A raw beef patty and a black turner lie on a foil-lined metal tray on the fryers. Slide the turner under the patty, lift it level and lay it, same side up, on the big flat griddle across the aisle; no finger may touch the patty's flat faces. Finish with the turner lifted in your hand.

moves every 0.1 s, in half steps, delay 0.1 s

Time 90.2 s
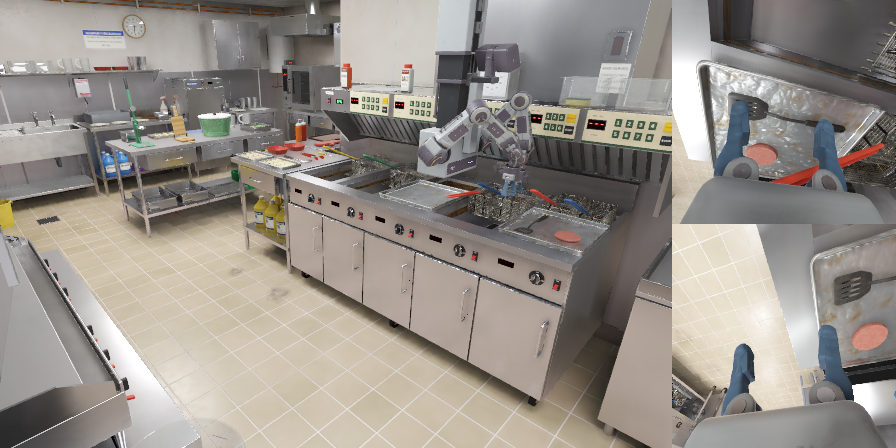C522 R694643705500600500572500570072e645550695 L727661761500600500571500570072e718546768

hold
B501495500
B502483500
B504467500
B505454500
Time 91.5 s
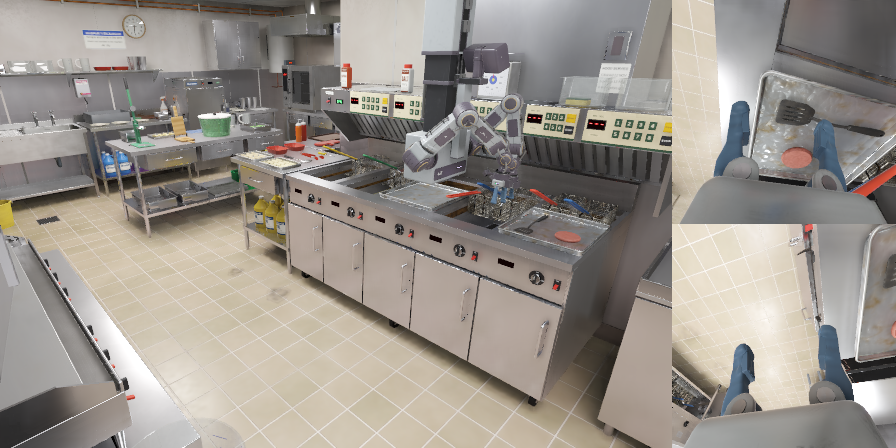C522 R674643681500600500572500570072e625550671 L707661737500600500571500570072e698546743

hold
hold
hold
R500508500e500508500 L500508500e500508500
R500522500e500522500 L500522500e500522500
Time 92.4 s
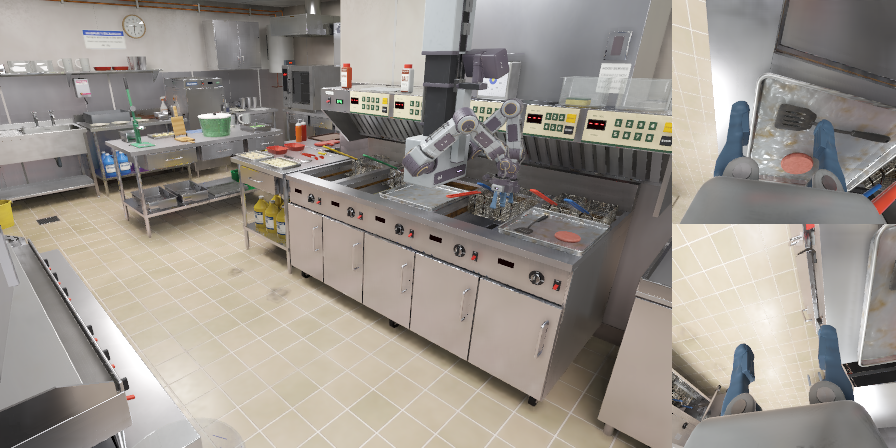C522 R674650681500600500572500570072e626555671 L707668737500600500571500570072e699552743

R500558500e501556498 L500558500e503556499
R500554500e500554500 L500554500e500554500
R500552500e499552502 L500552500e497552501
R500552500e499552502 L500552500e497552501
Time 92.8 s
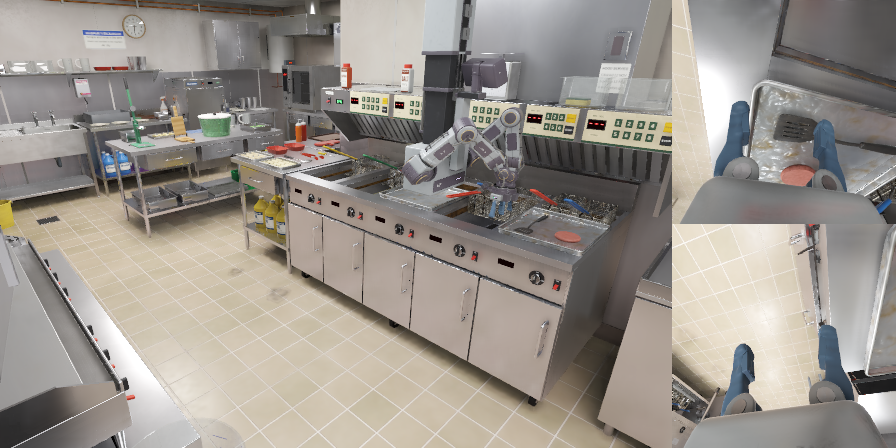C522 R674660681500600500572500570072e627565671 L707678737500600500572500570072e700562742

R500554500e500554500 L500554500e499554502
R500550500e497552501 L500548500e495550504
R500538500e493544500 L500538500e490540508
hold
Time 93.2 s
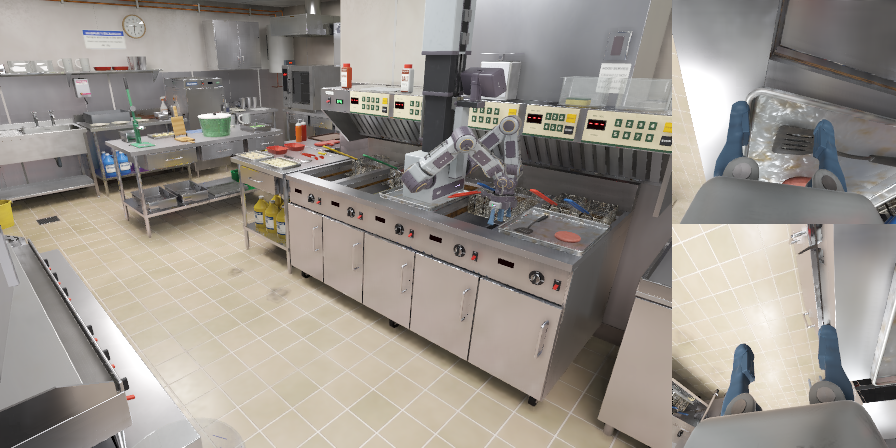C522 R674669681500600500572500570072e626574671 L707687737500600500572500570072e700570743

hold
L500502500
hold
hold
R491508496507502490480 L512502489508510498460
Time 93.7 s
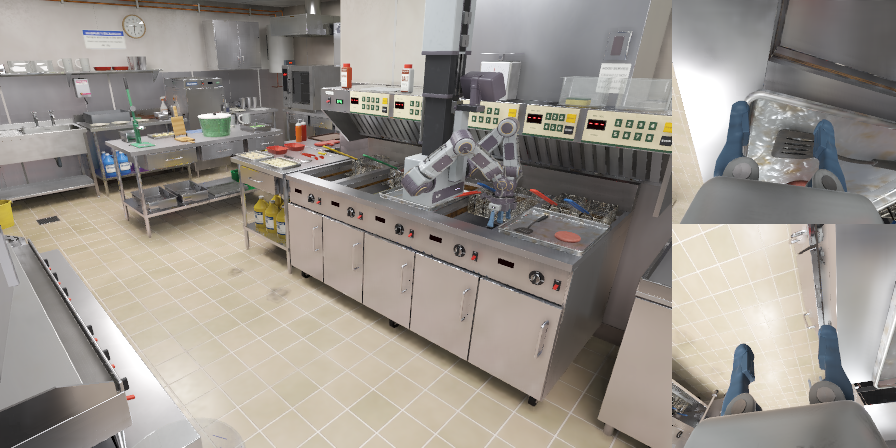C522 R674670681500600500572500570072e626577671 L707688737500600500571500570072e698573743

R481516489515504479500 L526504479515522496460
R469528481525506464500 L543506469526536494460
R460534477533506452500 L552504468533546491460
R454536475539508447500 L552500475538552490500
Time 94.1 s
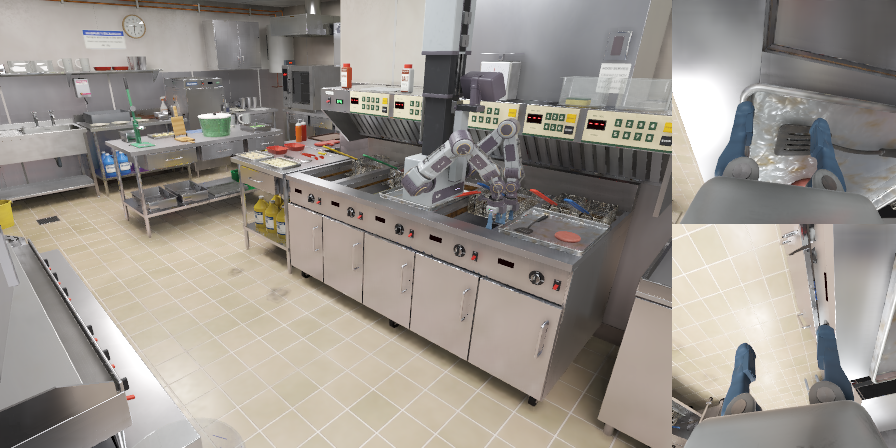C522 R672672680510599506572489568065e622577664 L711689735502600507578494562058e697574738

R451536476542508444500 L548496487540556489500
R450532477543510442500 L543492501542558488500
R449526479541510441500 L539488510542558488500e459524443
R446518480540510442500 L537486516542556488500e472522459
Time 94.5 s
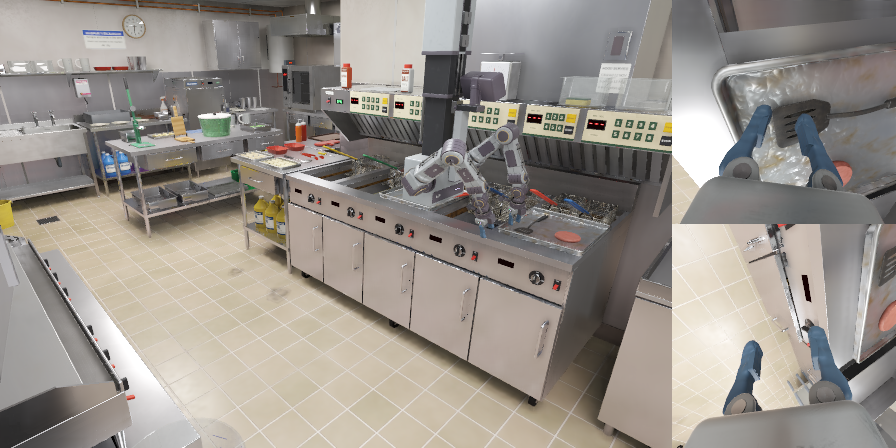C522 R665678676540588527565452559052e609583642 L719688732513595527592478532026e690579726

R445512481540512442500 L536486518541556487500e486520471
R445508484540512442500 L537484521541556487500e494520477
R444502486541510441500 L537484521542558488500e498522479
R443494487541510441500 L537484521542558488500e502524480
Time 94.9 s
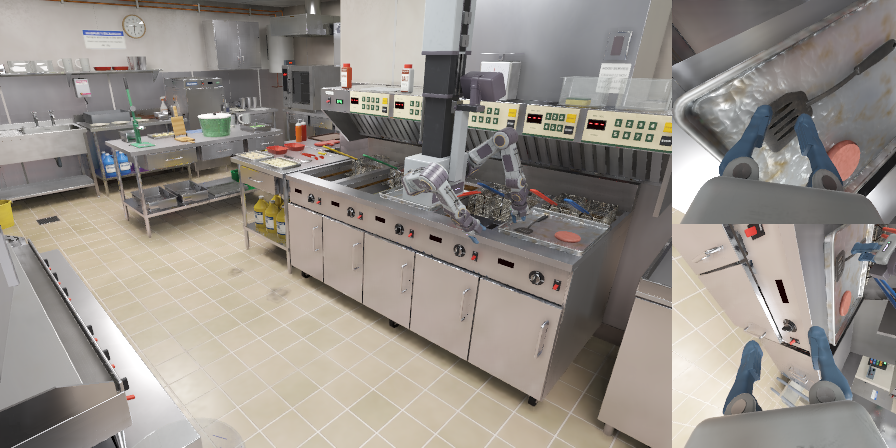C522 R656681673566562542547422540052e586602624 L725686735530586541595469496026e687582720

R441488486541510441500 L538484522542558488500e508528481
R440484488539510440500 L545490526542556488500e520534482
R440482488539510440500 L553498532541556487500e535544485
R439482489538508441500 L565514540535548488500e553558490
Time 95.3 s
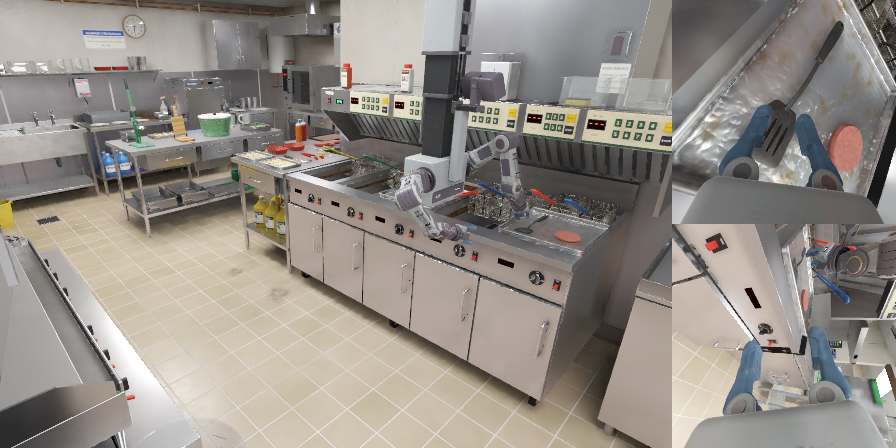C522 R646679671584526548520404517052e564621623 L732684738550573547585469458026e688586717

R441482491536508445500 L573526549528540491500
R449484493530506453500 L569532545519528494500
R461488497522504464500 L556530539512518496500
R477492498513500477500 L535522524
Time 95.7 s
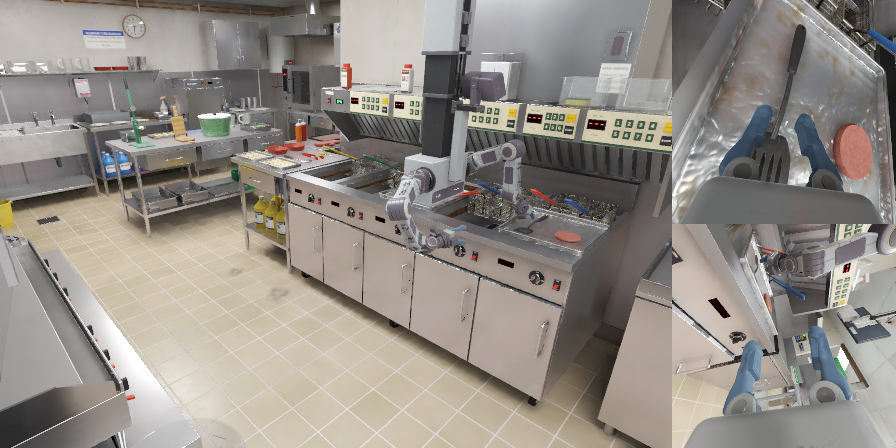C522 R637676669589490544490401497052e558634626 L743687745564562545571475434026e697596716

R490496500508498488500 L517512514
R497498501
L503500502501500498500
L502500501
